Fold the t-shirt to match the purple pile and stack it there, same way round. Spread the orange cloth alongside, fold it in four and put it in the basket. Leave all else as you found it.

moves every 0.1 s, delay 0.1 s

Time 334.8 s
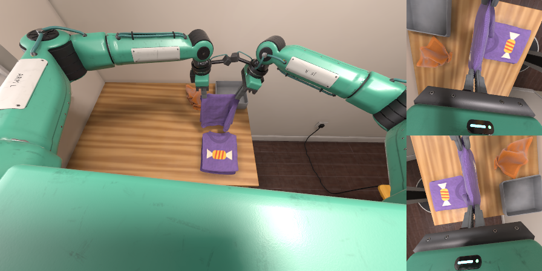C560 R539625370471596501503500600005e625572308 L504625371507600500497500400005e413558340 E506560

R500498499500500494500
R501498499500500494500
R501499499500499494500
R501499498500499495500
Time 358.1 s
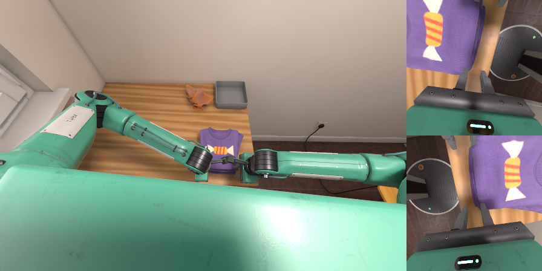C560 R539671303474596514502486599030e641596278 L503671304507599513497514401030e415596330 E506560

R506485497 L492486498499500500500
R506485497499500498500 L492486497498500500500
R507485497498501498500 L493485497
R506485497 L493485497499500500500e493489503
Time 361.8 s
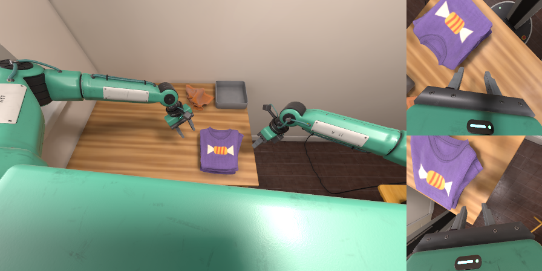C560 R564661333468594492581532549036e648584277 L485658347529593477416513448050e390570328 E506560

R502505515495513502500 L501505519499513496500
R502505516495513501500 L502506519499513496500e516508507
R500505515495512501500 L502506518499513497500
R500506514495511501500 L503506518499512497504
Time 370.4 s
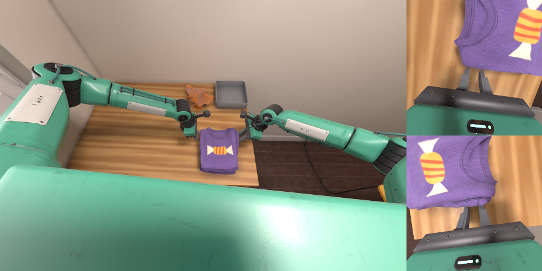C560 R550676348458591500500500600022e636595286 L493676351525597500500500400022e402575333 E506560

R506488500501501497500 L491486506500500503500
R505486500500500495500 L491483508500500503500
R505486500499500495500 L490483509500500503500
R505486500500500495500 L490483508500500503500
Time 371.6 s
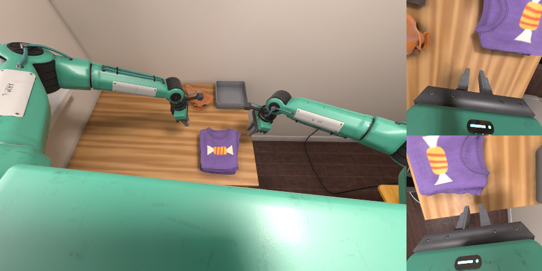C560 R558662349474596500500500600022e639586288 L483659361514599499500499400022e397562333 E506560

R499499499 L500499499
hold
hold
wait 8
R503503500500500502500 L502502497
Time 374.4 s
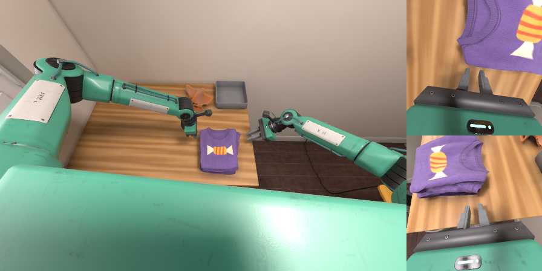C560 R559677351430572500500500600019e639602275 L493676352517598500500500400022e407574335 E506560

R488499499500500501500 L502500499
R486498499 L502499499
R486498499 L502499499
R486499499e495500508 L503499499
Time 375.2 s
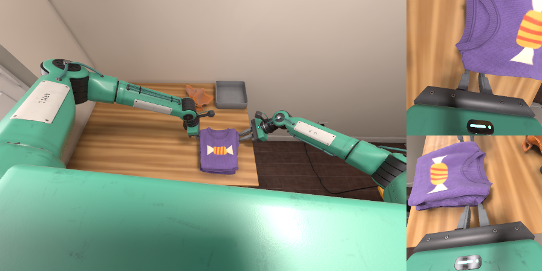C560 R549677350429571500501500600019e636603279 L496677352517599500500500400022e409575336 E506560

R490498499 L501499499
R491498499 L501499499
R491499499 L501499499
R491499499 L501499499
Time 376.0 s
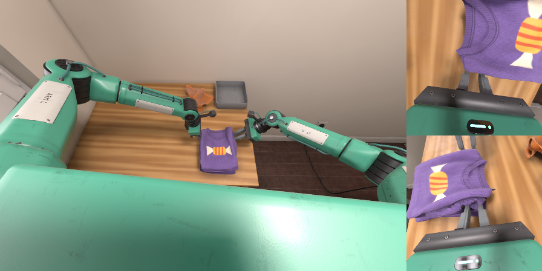C560 R541676351429571500501500600019e633604282 L498676352517599500500501400022e410575336 E506560

R490499499 L501499499
R490499499 L501499499
R491499499 L501499499
R494499498
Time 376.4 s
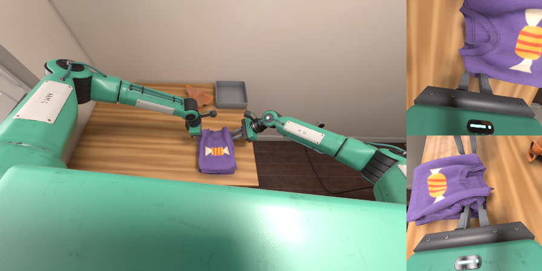C560 R537676351429571500501500600019e631605283 L498676352517599500500501400022e410575336 E506560

hold
R499499499
hold
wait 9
R502497499 L498499499
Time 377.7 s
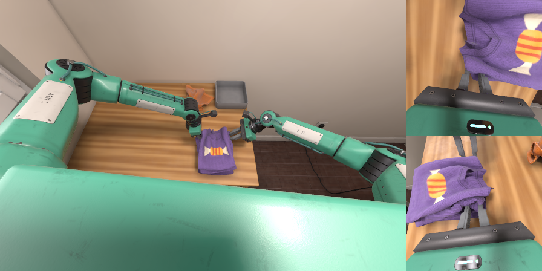C560 R536676351429571500501500600019e631605283 L498676352517599500500501400022e411575336 E506560

R504495499 L496499500
R505494499 L495498500
R506494499 L494498499499500499500
R508495499 L493498499
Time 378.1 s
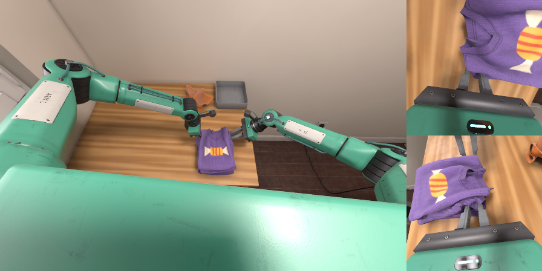C560 R538674350429571500501500600019e633603282 L497676352518598500500500400022e409575336 E506560

R510497499 L491498499500500500500
R511498499 L491498499
R512498500 L490499499
R511497500 L490499499
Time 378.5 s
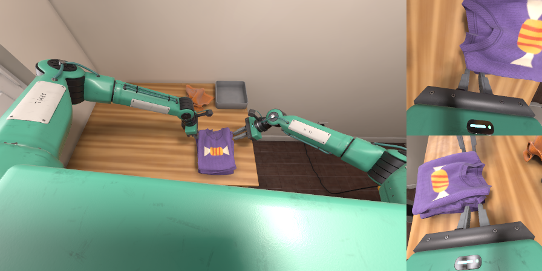C560 R543673350429571500501500600019e635602281 L493676352518598500500500400022e405574335 E506560

R511498499 L490498499e495496499
R511498499 L491498499
R511497499500500499500 L491498499
R510493499500500496500 L492498497
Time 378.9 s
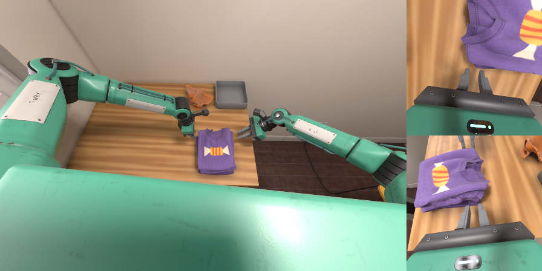C560 R548673351429571500501500600019e637601279 L489675352518598500500500400022e402572334 E506560

R508489499500500493500 L493497497500500501500
R507487499500500491500 L493496497
R507487499500499490500 L493496497500500501500
R507486499500499490500 L494496496500500501500
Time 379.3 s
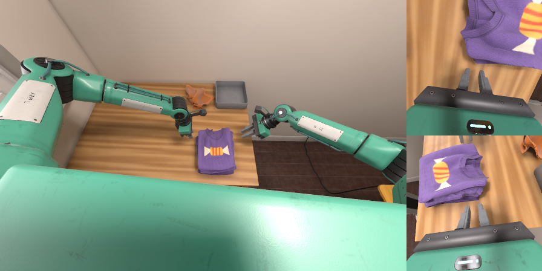C560 R552668350439579500500500600019e640595281 L486674351517599500500500400022e400571333 E506560

R507486500501500491500 L494496496500500501500
R508487499500500491500 L494496497500500501500
R508486499500500491500 L494496497500500501500
R508486499500500490500 L494496497500500501500
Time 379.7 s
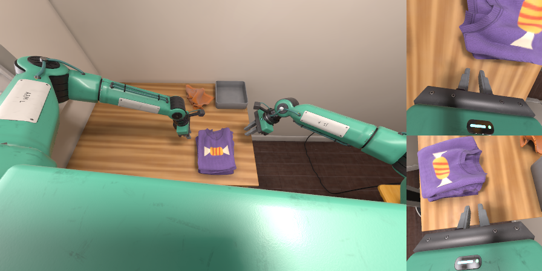C560 R555662351450587500500500600019e641589283 L484673350515599500500500400022e398570333 E506560

R507487499500500491500 L494496497
R504491499500500495500 L496497497
R501497499500500498500
hold
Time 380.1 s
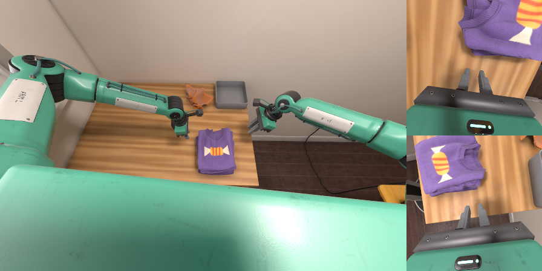C560 R558659350458591500500500600019e642586284 L482672349515599500500500400022e397569332 E506560

hold
hold
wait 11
R494499499e496499506 L502494499
R488500498500500500504e494499509 L504488499500500500504
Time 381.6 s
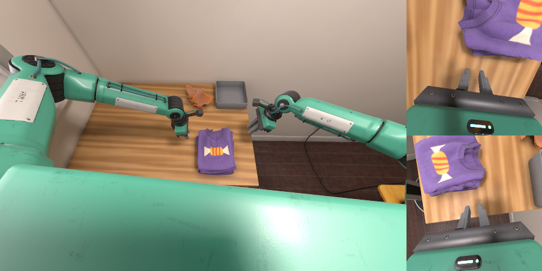C560 R557659350458591500500500600019e642586285 L483671349515599500500500400022e397569332 E506560

R484501498500500499500e491502511 L507485499
R482501498500500499504 L509485499500500500505
R481501497 L513485499
R481502497500500499503 L515487498500500499503
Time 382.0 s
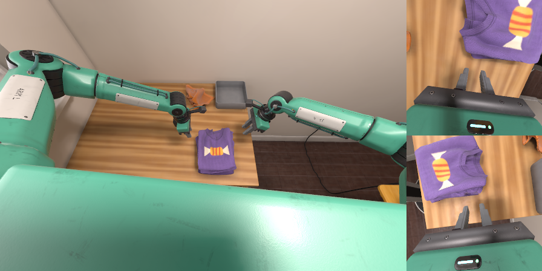C560 R550660350459591500500500600026e638587289 L487665349514599500500500400028e399566334 E506560

R480503497 L518490498e512497506
R481503498500500499504 L520493498500500499503e518497508
R482503498500500499500 L521495499e517500507
R484503498500500499503 L521498499501500499503e518504506
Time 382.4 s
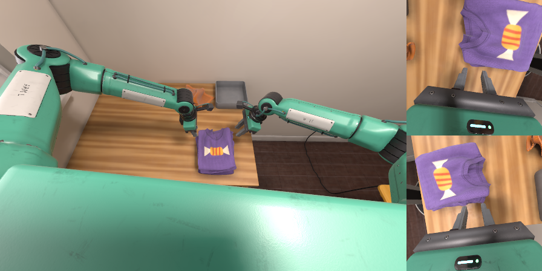C560 R542662349460592500500500600033e634589293 L495662349516599500500500400034e405565336 E506560

R486503497500500499500 L519501498
R488503497 L517502497
R489504498501500499500 L515503498
R491503498501500499504 L512505498500500499503
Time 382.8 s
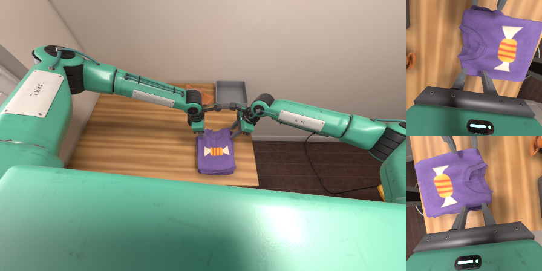C560 R536664349461592500500500600036e630591295 L503663349516599500500500400037e412567338 E506560

R493502498500500499500 L509505498
R495502498 L507504499
R497501499
hold
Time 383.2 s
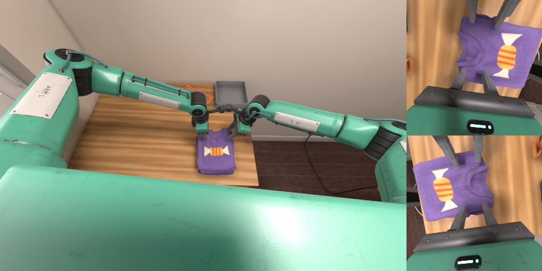C560 R534665348462593500500500600040e628592296 L506665349517599500500500400040e415569339 E506560

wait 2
R500501499 L499502499
R500504499501500499500 L499504499
R500505499 L500505499
R499504499 L500505499500500499500
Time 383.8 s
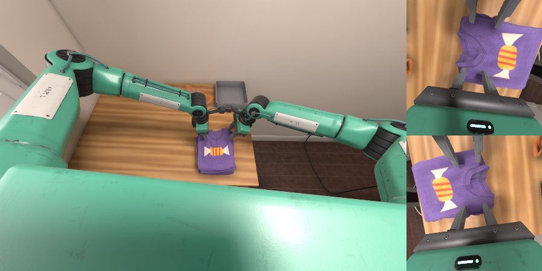C560 R534666348463593500500500600040e628592296 L506666349517599500500500400040e415570339 E506560

R499505499 L499505498
R500505499 L498505499
R500505499 L499505499
R500505498 L500505499
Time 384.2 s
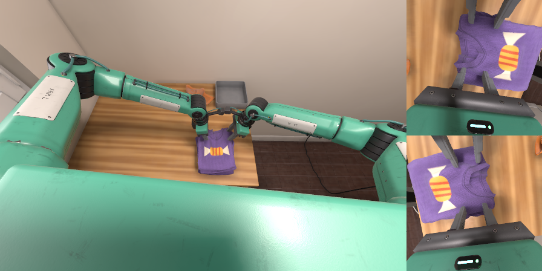C560 R534669349463593501500499600040e628593296 L506669349518598500500500400040e415572338 E506560

R499505498 L500505499
R499504499 L499505499
R499504499 L499505499
R500505499 L499505499
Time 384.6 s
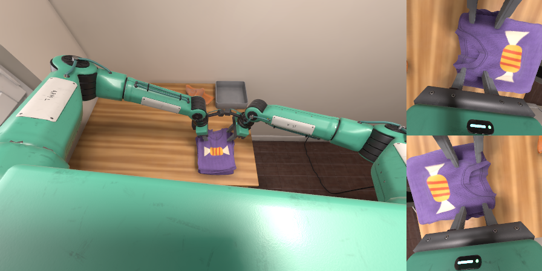C560 R534671348463593501500500600040e627594296 L506671349518598500500500400040e415574338 E506560

R500505499 L499505499
R499505499 L499504499
R499504499 L499504499e504501501
R500504499 L499505499
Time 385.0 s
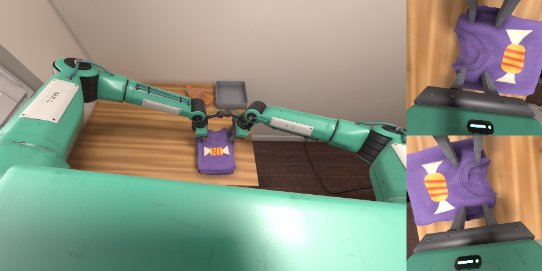C560 R534674348463593500500500600040e626596296 L506674348518598500500500400040e416575338 E506560

R500504499 L499504499
hold
hold
hold
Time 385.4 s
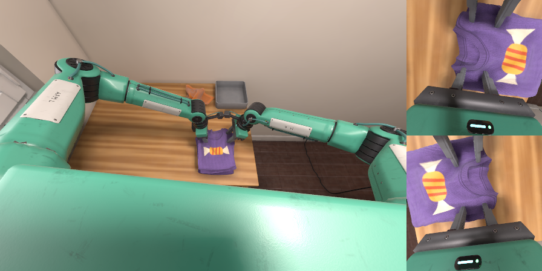C560 R534675348463593501500500600040e626596296 L506675349518598500500500400040e416575338 E506560

hold
L498500499
R499501499 L496500499
L495500499
R499501499499500500500 L495499499500500501500
L495499499
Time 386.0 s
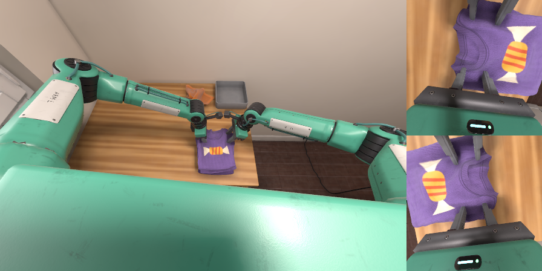C560 R534675349463593500500500600040e626596296 L504675349517598500500500400040e415575338 E506560

L495499500
L495499500
R499500499 L496498499
R500494499 L496492499
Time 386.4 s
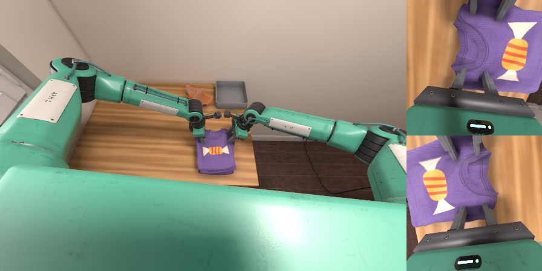C560 R534675349463593500500501600040e626596296 L502675349517599500500500400040e413574337 E506560

R500487499 L496486500
R500483500 L496483500
R500481499 L497483498
R500481499 L497483499
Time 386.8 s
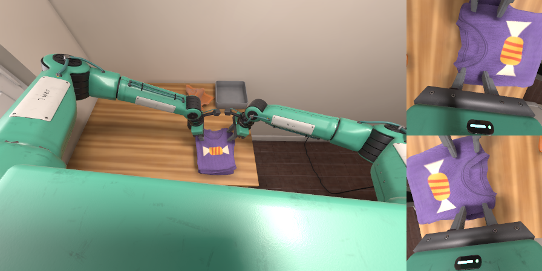C560 R534669348463593500500501600040e628593296 L501668349517599500500500400040e410571337 E506560

R500483500 L496484499
R501486501501501499500 L494487500500499500500e495490500
R502489503502501499503 L493489502501498500503
R502489504503500498500 L491489504501496501500
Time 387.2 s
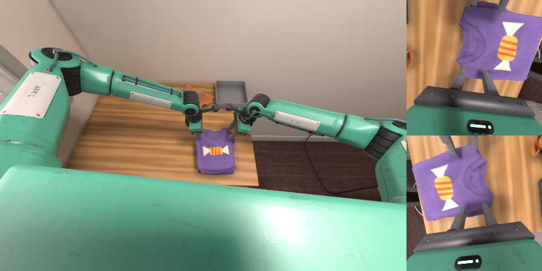C560 R535663349464593501501499600043e629591297 L499663349517599501501501400043e408566337 E506560

R501489506503500498500 L488489506501496501500
R501488509503501498500 L486488508502496500500
R502487512503501497505 L484488510502495501505
R502486515504500496500 L483488513502494501500
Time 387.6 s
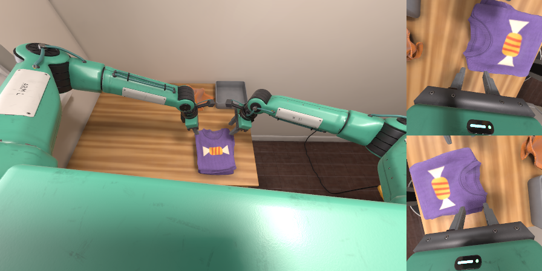C560 R536658353467594506502494600048e629588298 L493658353516599504508503400048e402563335 E506560

R502487518504501496500 L482488516502494501500
R502487522504501497500 L480488519502494501500
R501488525504501497505 L479489521502494501505e489489496
R500488529505501496500 L478491524502494501500
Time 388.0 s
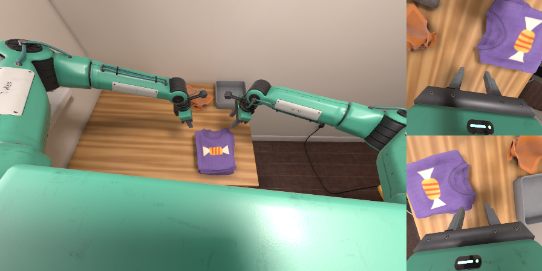C560 R537653363472595512502489599053e626585302 L485653361514599508517506402053e397559333 E506560

R500489532505501496500 L478491526503494501500
R500491534505501497500e484491516 L477492528503494501500
R500492535504501497504 L477493529502495501504
R500492535504500497500 L479495530502495501500
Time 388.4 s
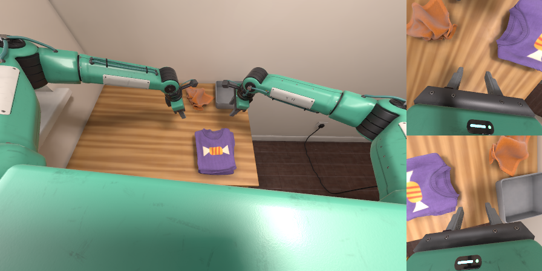C560 R537649378477596518503482598057e620581309 L475650373512599513525509404057e392557331 E506560

R500494534504500497500 L480496529502495501500
R500495533504501497500 L481497528502495501500
R499495532504501497503 L482497526502496501503
R499496528503501498500 L484498523502496501500e502499501
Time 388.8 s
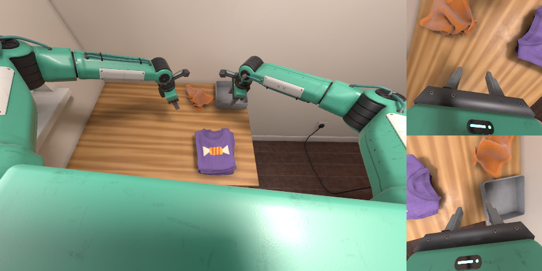C560 R537647393481595523503477597060e611579314 L467649386509598516532512406060e391557330 E506560

R500497523502500498500 L487498519e505499503
R500498514502500499500 L493498511501498500500
hold
hold
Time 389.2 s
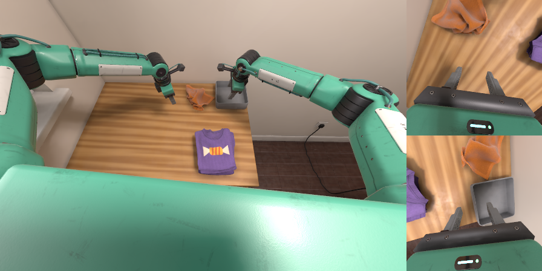C560 R536647400483595525503475597060e607579317 L463649392509598517535513407060e391556330 E506560

R501498498
L501499499
hold
hold
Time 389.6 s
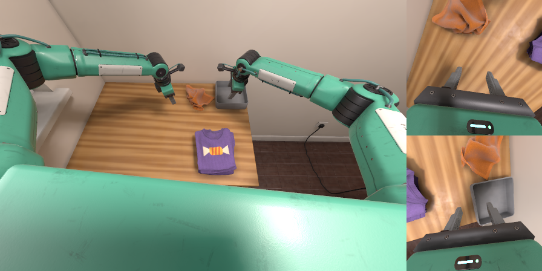C560 R536647400483595526503475597060e607579317 L463649392509598517535513407060e391556330 E506560

R501499499 L502499499
L502499499
hold
hold
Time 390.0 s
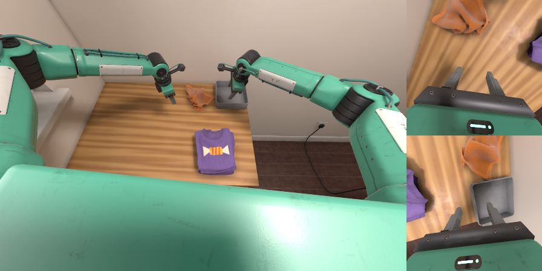C560 R537647400483595526503475597060e607579317 L464649392509598517535513407060e392556331 E506560

B503502500
B511509500
B523518500
B533526500
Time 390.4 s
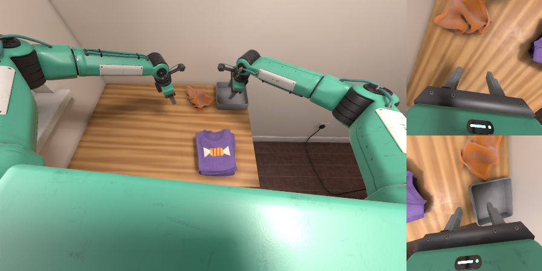C560 R536646401483595526503474597060e606579319 L463648393508598518535514407060e391557333 E506560

B540531500
B542533500
B539531500
B532526500
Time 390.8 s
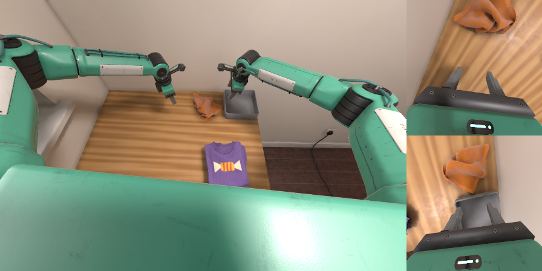C560 R537647399483595525503475597060e608579315 L464650391509598517535513407060e393556329 E506560

B522518500
B510508500
hold
hold
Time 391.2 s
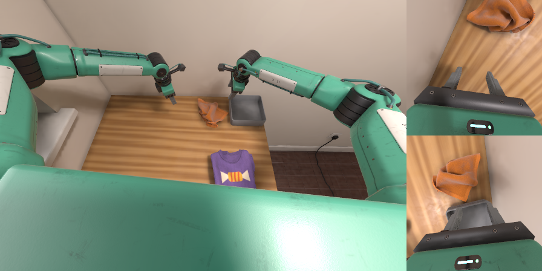C560 R537647399483595525503475597060e609578315 L464649391509598517535513407060e392556329 E506560

hold
hold
hold
hold
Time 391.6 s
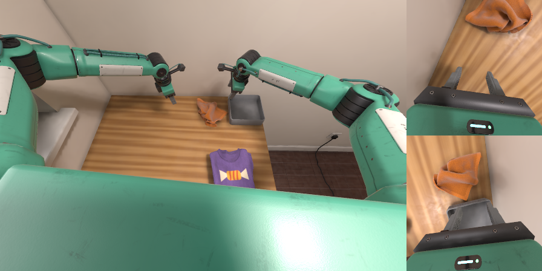C560 R537647400483595525503475597060e607579317 L464649392509598517535513407060e392557331 E506560

hold
hold
hold
hold
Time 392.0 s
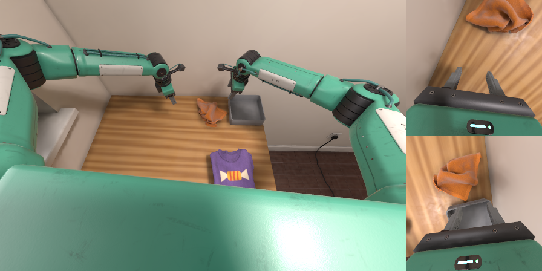C560 R537646400483595526503474597060e607579317 L464649392509598517535513407060e392556331 E506560

R500503499e497505501 L500503499e503506502
R500510499e497512501 L500510499e503513501
R500517499e497519501 L501516499e503519501
R500517499e497519501 L501517499e503520501
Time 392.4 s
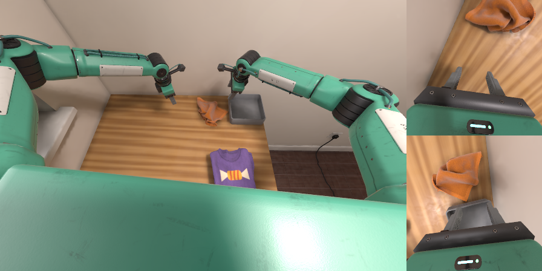C560 R537647400483595526503475597060e607579317 L464650392509598517535513407060e392557331 E506560

R500511499e497514501 L500511499e502514501
L500503499
hold
R501498498
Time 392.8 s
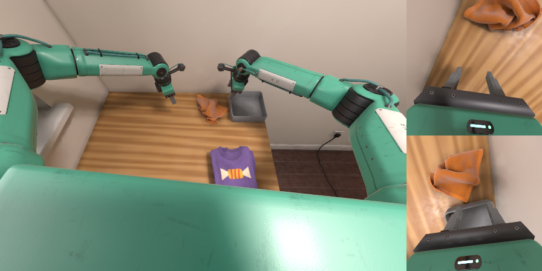C560 R536646400483595526503474597060e607579317 L464649392509598517535513407060e392556331 E506560

hold
hold
R499503499499500499497
R499506498498500498500
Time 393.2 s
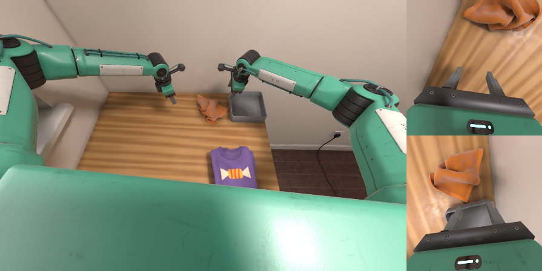C560 R536647400483595525503475597057e607579317 L464649392509598517535513407060e392557331 E506560

R498508497497501496497
R498509497496501495492
R498511497495501495500
R498512497495501495495
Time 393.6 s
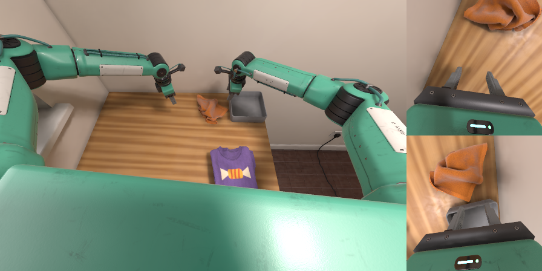C560 R536652399490598519502481598049e601580319 L464649392509598517535513407060e392557331 E506560

R497513496495501495500
R497513496495501495495
R497514496495501494500
R498514496495501494495
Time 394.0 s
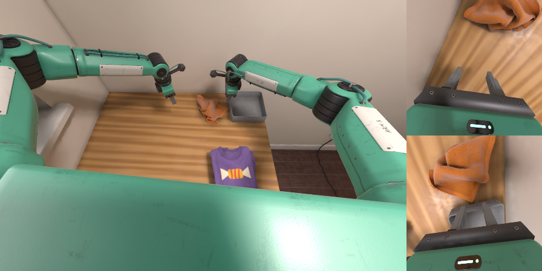C560 R534658398498599512503489599039e593581322 L464649392509598517535513407060e392556331 E506560

R497513497495501495500
R498512497495501495497
R498511496496501495500
R498510497496501495497
